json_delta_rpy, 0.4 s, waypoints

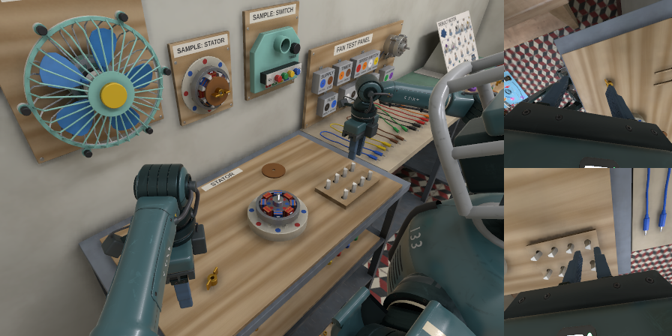R 444 -318 91, 0 0 -100, 0 -100 0, 23. L 371 329 158, 0 0 -100, 87 -50 0, 70. Base. Camera 39 463 642, 60 -54 -59, -67 -74 -1

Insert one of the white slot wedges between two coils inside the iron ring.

{"right": {"position": {"x": -0.7, "y": 0.1, "z": -34.5}}, "left": {"position": {"x": 0.2, "y": -0.1, "z": 0.0}, "grip": 0.63}}
